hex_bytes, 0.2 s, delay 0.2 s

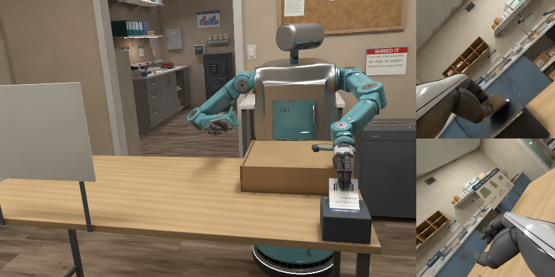R 41 334 1328, 34 0 -94, -94 0 -34, 30, tips 15 24 124, 21 69 126, 4 69 125. L 355 415 919, -15 80 -58, 20 60 78, 0, tips 15 -42 122, 20 -53 124, 4 -55 124. Base. Camera 536, -2 27 96, 100 7 0

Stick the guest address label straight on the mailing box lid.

800800800800800800B148008008008008008008008008008047C97DD800800800FFF800800800800800800800800800800800800
